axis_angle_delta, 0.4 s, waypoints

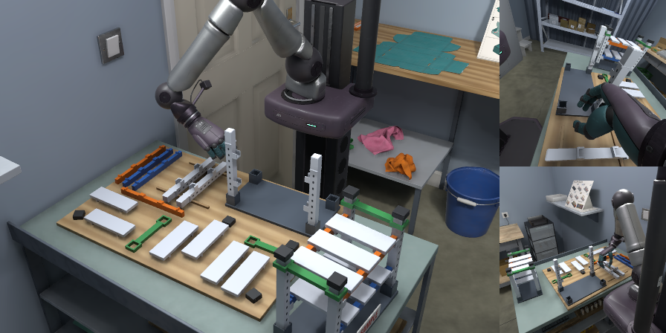R 399 -51 121, -35 22 -91, 29 95 12, 27, tips 15 26 124, 23 68 125, 6 68 126, -10 40 66, -21 39 59. Base. Camera 1461 785 969, -68 -49 -55, -57 82 -2

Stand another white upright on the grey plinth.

position: 5.9 -5.5 -3.8; rotation: -0.34 -0.48 0.81 22.9; gripper: 2.8; thumb: 0.0 0.0 0.0; index: 0.1 0.1 0.0; middle: -0.1 0.1 -0.1; ring: 0.0 0.0 -0.1; little: 0.0 0.0 0.0
base: 0.0 0.0 0.0
